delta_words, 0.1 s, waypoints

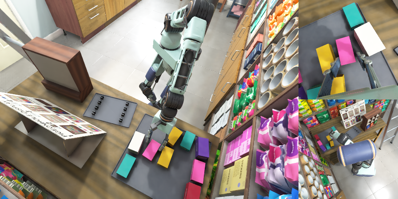R 82 770 271, -19 93 -32, -85 1 53, 63. Base. Camera 1656, 6 82 57, 100 -7 0

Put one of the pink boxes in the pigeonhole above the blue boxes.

R right 0 tipaway 0 close 13 B500500500
